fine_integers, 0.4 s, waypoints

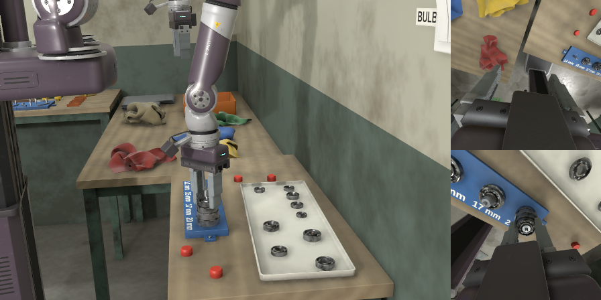R 302 -254 70, 0 0 -100, 58 -81 0, 35. L 361 249 333, 0 0 -100, 0 -100 0, 94. Base. Camera 82 -1241 473, 25 93 -28, 96 -27 -4
30203,-25378,6967,29881,9614,28,3480,36095,24947,33277,-31373,3,-63,9400,0,0,0

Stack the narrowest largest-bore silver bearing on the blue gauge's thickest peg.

30240,-25424,6893,29887,9619,9,4980,36100,24904,33278,-31368,2,-76,9400,2,3,0
